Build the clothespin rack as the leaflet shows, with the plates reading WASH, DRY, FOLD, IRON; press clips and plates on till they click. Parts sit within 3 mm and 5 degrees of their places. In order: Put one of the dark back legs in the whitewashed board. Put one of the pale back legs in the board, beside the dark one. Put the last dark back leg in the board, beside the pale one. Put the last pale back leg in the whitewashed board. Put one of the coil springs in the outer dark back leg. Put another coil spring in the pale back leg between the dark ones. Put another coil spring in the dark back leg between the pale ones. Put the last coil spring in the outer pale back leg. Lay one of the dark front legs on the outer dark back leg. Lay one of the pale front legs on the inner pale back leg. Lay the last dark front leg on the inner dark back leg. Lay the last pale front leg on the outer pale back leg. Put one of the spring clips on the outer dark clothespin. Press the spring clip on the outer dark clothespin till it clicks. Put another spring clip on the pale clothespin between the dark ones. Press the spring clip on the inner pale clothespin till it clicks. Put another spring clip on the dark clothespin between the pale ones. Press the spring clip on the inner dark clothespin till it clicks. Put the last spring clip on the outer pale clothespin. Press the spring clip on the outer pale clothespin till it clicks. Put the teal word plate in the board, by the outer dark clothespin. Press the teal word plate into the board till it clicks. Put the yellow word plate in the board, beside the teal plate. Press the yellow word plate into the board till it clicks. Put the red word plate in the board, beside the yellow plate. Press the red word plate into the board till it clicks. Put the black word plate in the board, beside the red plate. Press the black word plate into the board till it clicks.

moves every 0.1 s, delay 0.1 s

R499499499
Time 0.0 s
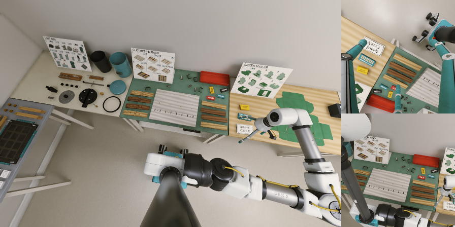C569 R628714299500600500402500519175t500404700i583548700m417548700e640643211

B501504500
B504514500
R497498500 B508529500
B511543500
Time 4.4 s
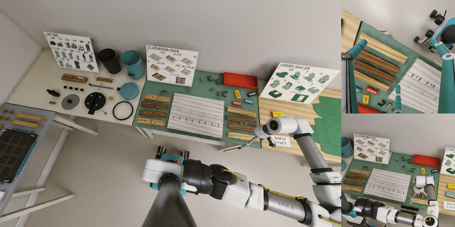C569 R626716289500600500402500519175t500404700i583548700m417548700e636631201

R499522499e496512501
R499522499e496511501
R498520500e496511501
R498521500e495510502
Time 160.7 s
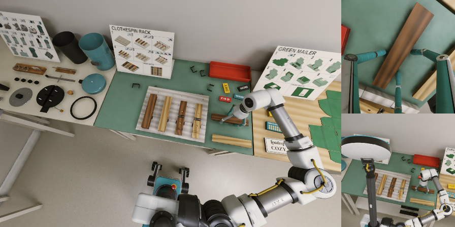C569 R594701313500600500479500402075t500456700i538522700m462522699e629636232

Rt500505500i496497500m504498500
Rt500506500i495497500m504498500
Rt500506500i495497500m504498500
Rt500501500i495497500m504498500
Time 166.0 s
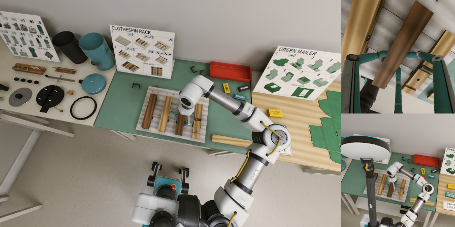C569 R519692316499600500598501478052t500462699i526515699m476515699e597628272

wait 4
Ri501496500m502493499
Rt500504500i500498500m501497500
Rt500499500i501500500m499500500
Rt500499500i501500500m499500500
Rt500498500i502501500m498501500
Rt500498500i503501500m497501500
Rt500496500i504502500m496502500
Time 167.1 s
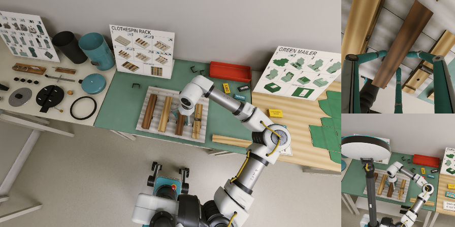C569 R519692315499600500598501478057t500459700i528516699m474517699e597627271

Rt500492500i511506500m487506500
Ri510506501
Rt500498500m491504501
Rt500502500
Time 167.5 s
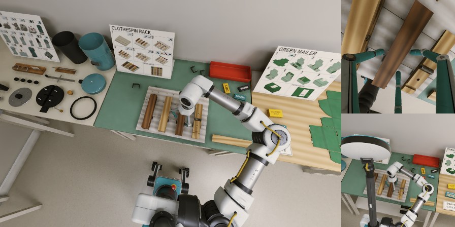C569 R519692315499600500598501478079t500452700i539522700m462523699e597627272

Rt500502500i501501500m498501500
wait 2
R500484499500501500500t500501500i499499500m501499500
R505470496500504500500t500508499i490494499m510494499
R523465487500515500500t500502500i499499500m502499500
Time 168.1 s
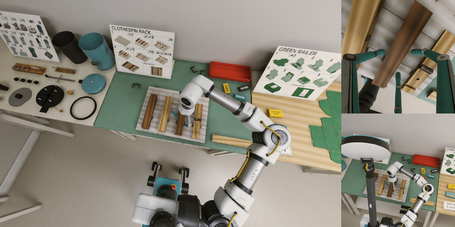C569 R519690315499600500598501478078t500454700i539523700m461523699e597627271

R543471476499527500500
R561483467499538500500
R569491462499543500500e555502444
R572496461499545499500e555506438
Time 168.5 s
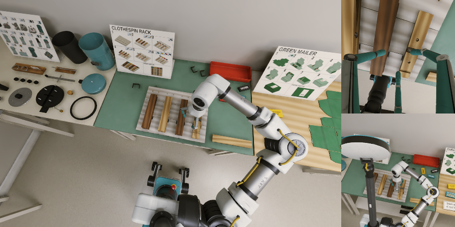C569 R533682308499600500587501450075t500456700i538522700m462522699e606624263

R572498460499545499500e551508434
R572499460499546499500e546511432
R572499460499546499500
R572499460499546499500
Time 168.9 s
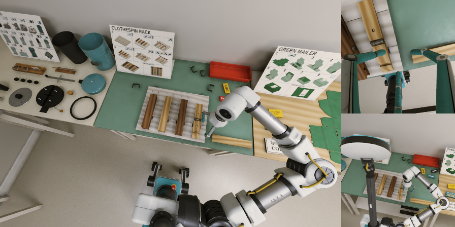C569 R557681295499600501551501414075t500456700i538522700m462522699e622625242

R572499460499545500500
R570503462499544500500
R564507464499541499500
R547518474499530499500
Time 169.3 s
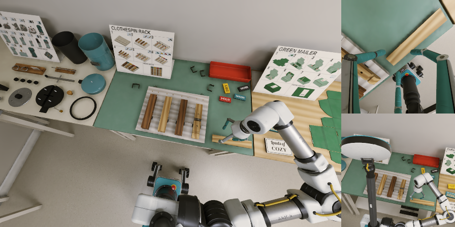C569 R580682283498600501503501400075t500456700i538522700m462522699e633632218

R528525484499519499500
R512522492e504510481
R503513497
hold
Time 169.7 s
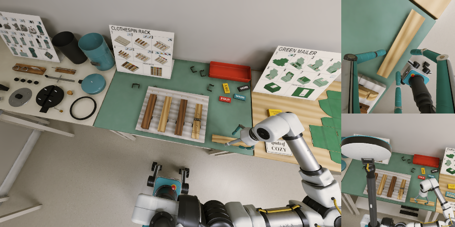C569 R590689278499600500481500402075t500456700i538522700m462522699e636639205

hold
hold
hold
R499511500
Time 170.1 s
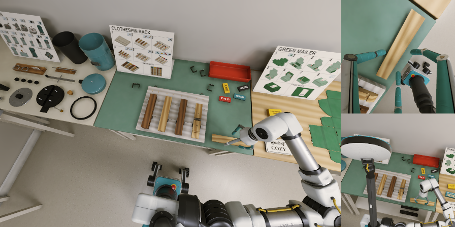C569 R590690278499600500481500402075t500456700i538522700m462522699e636639205

R499524501501500499500
R499531501
R499529500
R499519499
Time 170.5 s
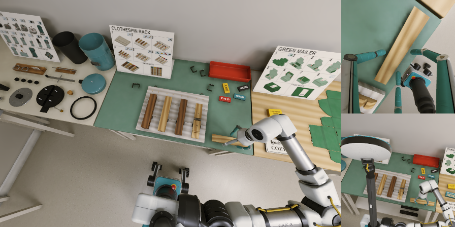C569 R590697278500600500481500402075t500456700i538522700m462522699e636641205

hold
hold
hold
hold
Rt500505500i496497500m504497500
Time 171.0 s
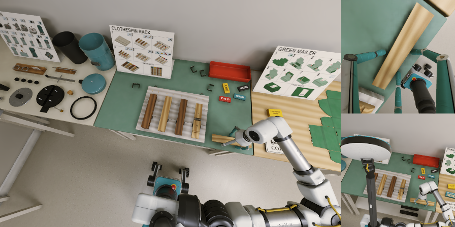C569 R590701278500600501481501402075t500456700i538522700m462522699e636642204

hold
Rt500505500i495498500m504497500
Rt500505500i495498500m504498500
Rt500505500i495498500m504498500
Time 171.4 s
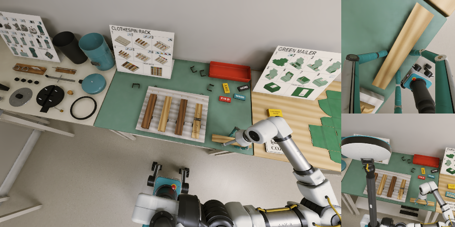C569 R590701278500600501481501402065t500461700i534520700m466519699e636642204

Rt500505500i495497500m504498500
Rt500500499i500499500m504497500
Rm504497500
Rm504497500
Rt500504500i496497499m502498499
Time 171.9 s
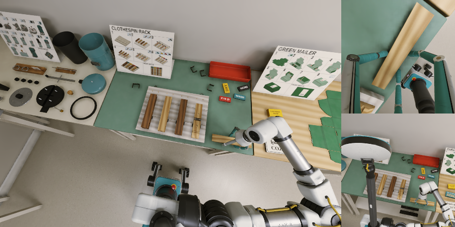C569 R590701278500600501481501402060t500462699i531518700m471518700e636642204

Rt500509499i490494498m506495498
Rt500510499i490494498m507494498
Rt500510498i493494498m507494498
Ri497494499m506493499
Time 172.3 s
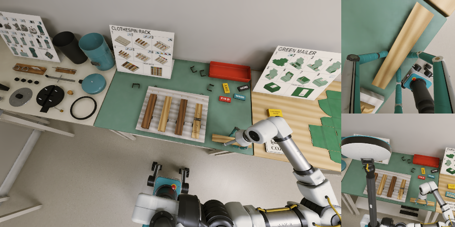C569 R590701278500600501481501402052t500463699i525517699m474517699e636642204

Rt500509499i498493499m504493499
Rm503492499
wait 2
R499483500i499493499m502492499
R497467501500498500500
R486456509500488500500
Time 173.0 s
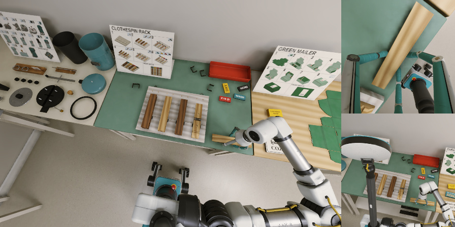C569 R590700278500600501481501402052t500463700i525516699m475516699e636642204

R474457517500476500500e493478534
R462469525500465500500e489476545
R456481530500458500500e486477549
R452491532500455500500
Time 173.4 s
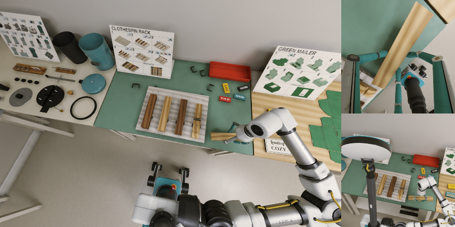C569 R584687283500600501501501400052t500462700i526516699m475516699e634636213

R451496533500454500500
R450498533500454500500
R451499533501454500500
R451499533501454500500
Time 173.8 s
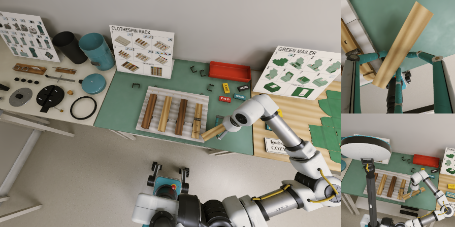C569 R569686294500600500550500413052t500462700i526516699m475516699e629630231

R452499532501454500500e473495547
R454499531500456501500e471495545
R457500528500460501500e473497539
R466504522501468501500e479500529
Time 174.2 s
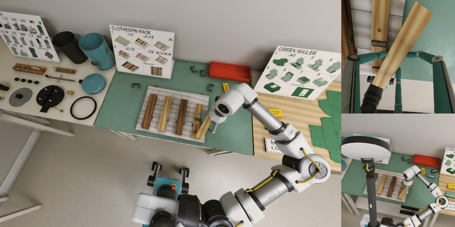C569 R554686305500600500586500449052t500462700i526516699m475516699e620628247

R475507516501477500500
R486506509501486500500
R493503504
hold
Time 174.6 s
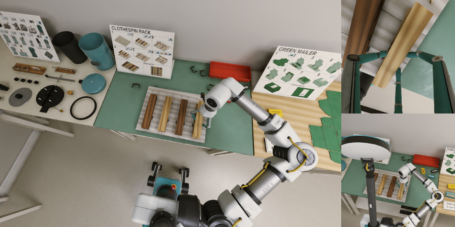C569 R545688311500600500598500479052t500462700i526516699m475516699e613627256

hold
hold
R499500498501501501500
R498501497501501502500
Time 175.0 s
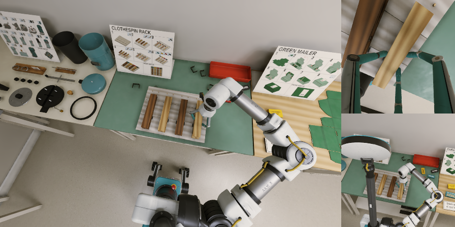C569 R545688311500600500598500480052t500462700i526516699m475516699e613628256

R498503496
R498504497
R499505498
R499504499
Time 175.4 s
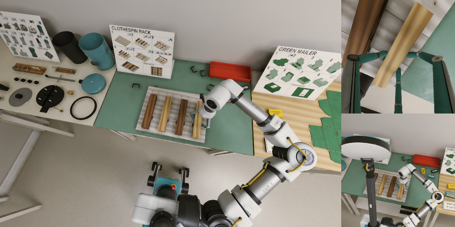C569 R545689311498600501598502479052t500462700i526516699m475516699e614629255

R499504499
R499504499
R499505499
R499505499
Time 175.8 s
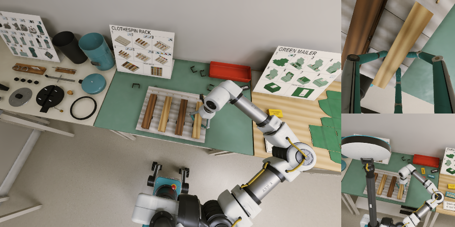C569 R545691310498600501598502479052t500462700i526516699m475516699e615629255

R499504499
hold
hold
R499499499
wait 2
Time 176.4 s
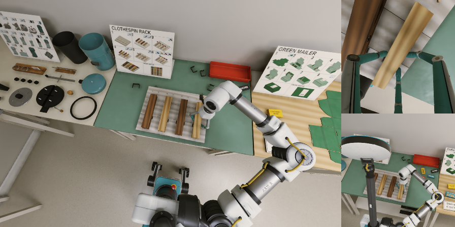C569 R545692311498600501598503479052t500462700i526516699m475516699e615630255

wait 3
Rt500508499i500495500m501495500
Rt500503500i500498500m500498500
Rt500499500i501500500m499500500
Rt500499500i501501500m499501500
Rt500498500i502501500m498501500
Rt500498500i503501500m497501500
Rt500495500i507503500m493503500
Rt500491499i512506500m488506500
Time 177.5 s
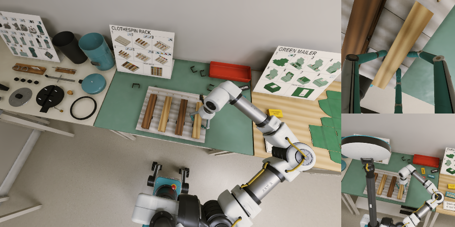C569 R545692310498600501598502479059t500459700i529517699m472518699e615630255

Rt500494499m489505500
Rt500499500
hold
hold
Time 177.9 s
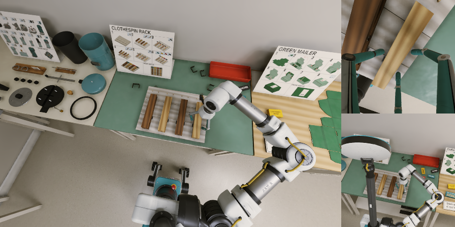C569 R545692310498600501598502479079t500453699i539523699m461523699e615630255

R499489500i501500501
R499478500
R499469499
R498468499
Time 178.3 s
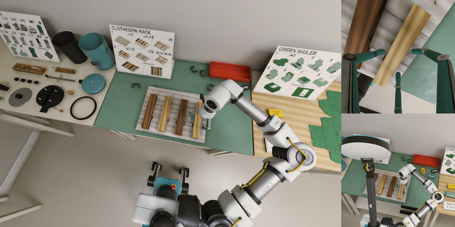C569 R545689311498600501598502479080t500454700i540523700m460523699e615629255

R499476499
R499486499
R499494499
hold
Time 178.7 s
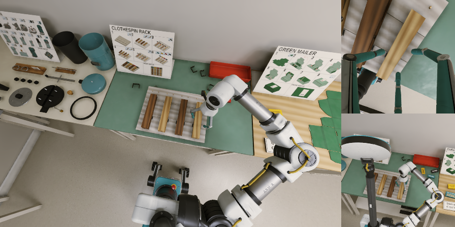C569 R545682311498600501598502479080t500454700i540523700m460523699e614626255

hold
hold
B502503500
B510511500
B520522500
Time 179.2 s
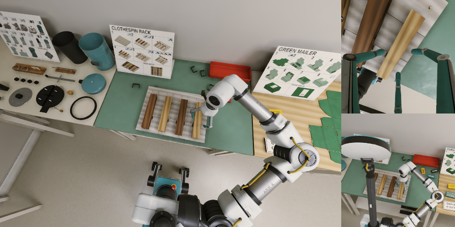C569 R544681311498600501598503479080t500454700i540523700m460523699e613626255

B529533500
B536541500
B540545500
B540544500
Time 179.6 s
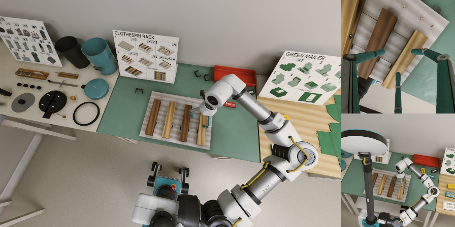C569 R542681311498600501598503479080t500454700i540523700m460523699e610626257

B536540500
B530532500
B521522500
B510511500
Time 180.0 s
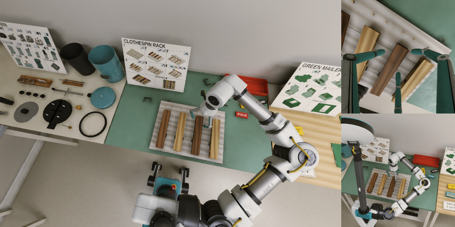C569 R545681310498600501598502479080t500454700i540523700m460523699e615626254

hold
hold
hold
hold
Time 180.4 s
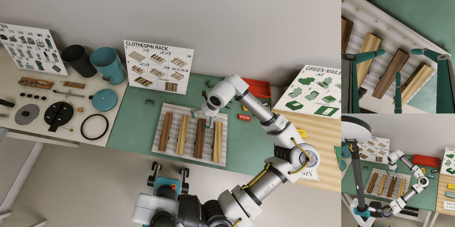C569 R546681310498600501598502479080t500454700i540523700m460523699e615626254

hold
hold
hold
hold
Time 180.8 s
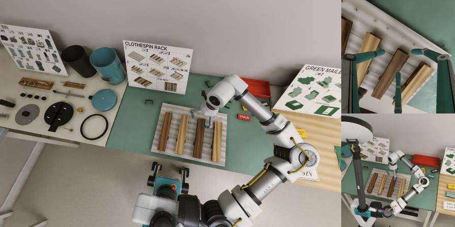C569 R545681311498600501598502479080t500454700i540523700m460523699e614626255

hold
R492499503500508500500t500502500i498499500m501499501
R484500507500518500500t500505499i494497499m505497500
R475500512499529500500t500517497i479488496m521488496
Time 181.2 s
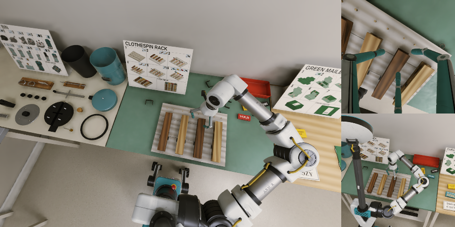C569 R544681311498600501597502478079t500454700i540523700m460523699e613626255

R469500515499537500500t500505499i494496499m506496499
R465500517499542500500t500495501i506503501m494503501
R463500518499545500500i512507502e472491523
R462501518500546500500e471490522
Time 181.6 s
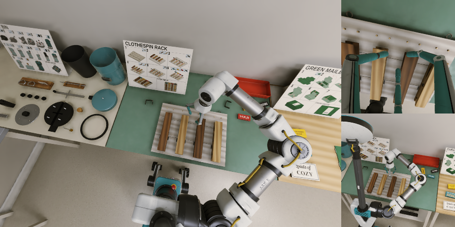C569 R536682315498600500583502444061t500461699i531518699m469518698e607624262

R462501518500546499500e468489522
R462501518500546500500e467491522
R462501519499546500500e465492522
R462501519500546500500e467493519
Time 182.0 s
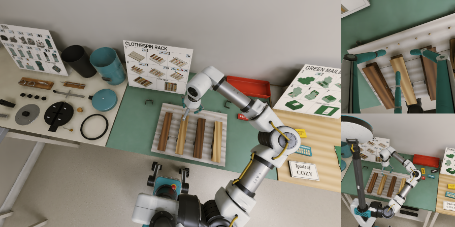C569 R524683322499600500545501411074t500456699i537522699m462521699e596620269

R462501519500547500500e465494519
R462501518500547500500e464494518
R462500518500547500500
R462501518500546500500
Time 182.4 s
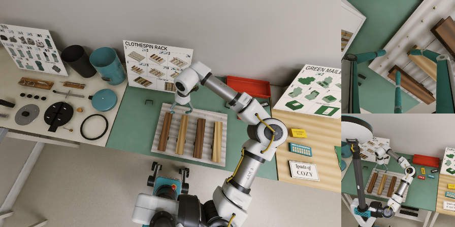C569 R512683328499600500494500400074t500456699i537522699m462521699e585617275

R462501519500546500500
R462501518500546500500
R462500519500546500500
R462501519500547500500
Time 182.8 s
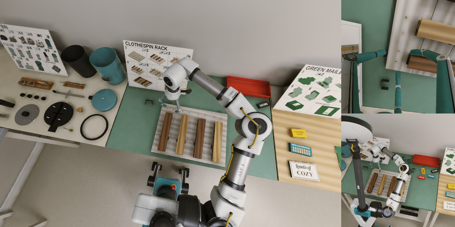C569 R499684335499600500440499420074t500456699i537522699m462521699e569615281

R462501519500547500500
R462501519500547500500
R462501518500546500500
R462501518500546500500
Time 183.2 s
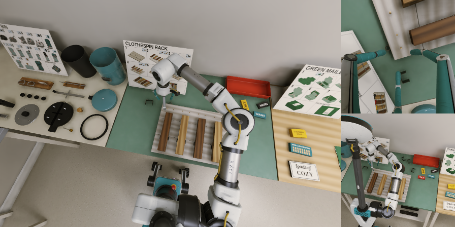C569 R489684341499600499411499455074t500456699i537522699m462521699e558615284

R462501518501546499500
R462501518501546499500
R462501518501546499500
R463502518501545500500
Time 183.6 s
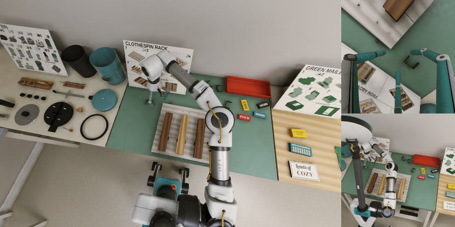C569 R476685348500600499401500512074t500456699i537522699m462521699e538617286

R465505517501542500500
R471510513501534500500
R479515509501525500500
R488512505501515500500
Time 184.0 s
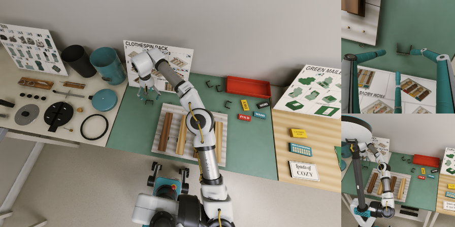C569 R466686353500600499414500551074t500456699i537522699m462521699e526621286

hold
hold
hold
hold
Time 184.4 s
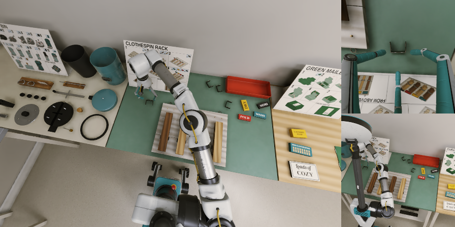C569 R464690354500600500421500562074t500456699i537522699m462521699e523624286

hold
R500499498
hold
hold
R501499498
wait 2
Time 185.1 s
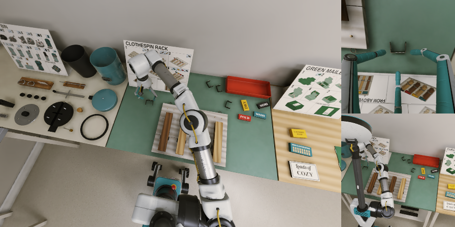C569 R464690354500600500421500561074t500456699i537522699m462521699e523624286

hold
hold
R500512499499498500500
R500525499499497500500
R500533499
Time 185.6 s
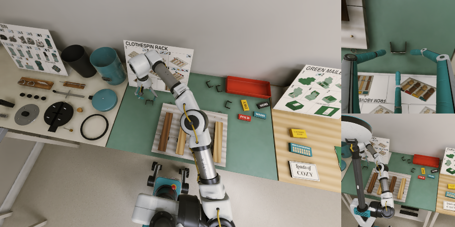C569 R464690354500600500421500561074t500456699i537522699m462521699e523624287

R500531499
R500519499
hold
R500503499
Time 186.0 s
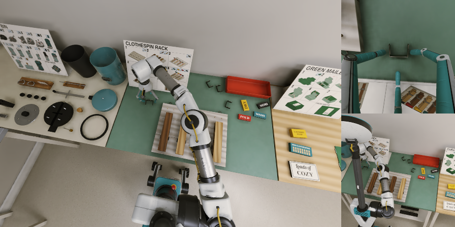C569 R464700354500600499419500559074t500456699i537522699m462521699e524629288

hold
hold
hold
Rt500505500i496498500m504498500
hold
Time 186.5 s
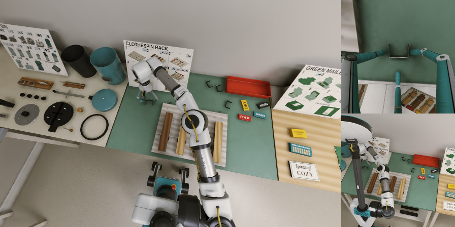C569 R464701354500600499420500559074t500457699i537522699m462521699e525629288

Rt500505500i496498500m504498500
Rt500505500i496498500m504498500
Rt500505500i496498500m504498500
Rt500505500i496497500m504498500
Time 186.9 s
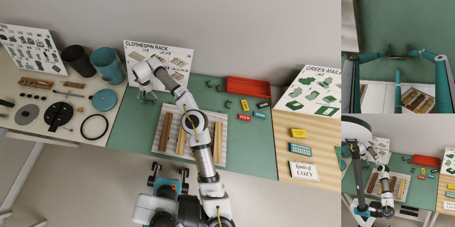C569 R464701354500600499420500559061t500464699i532519699m468519699e525629288

Rt500505500i496497500m504498500
Rt500499500i501500500m504498500
Rt500499500i501500500m504498500
Rm504497500
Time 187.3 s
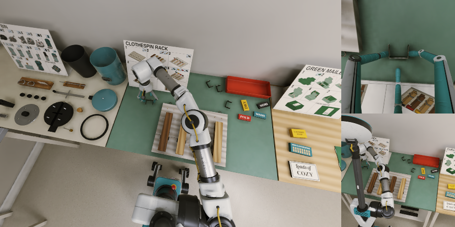C569 R464701354500600499420500559056t500465700i532519700m473516699e525629288

Rm504497500
Rm504498500
Rm504498500
Rm504498500
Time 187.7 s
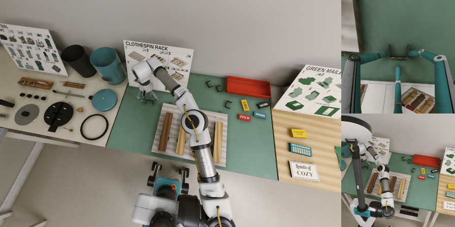C569 R464701354500600499420500559053t500465700i532519700m477513699e525629288

Rm504498500
Rm504498500
Rm504498500
Rm504498500
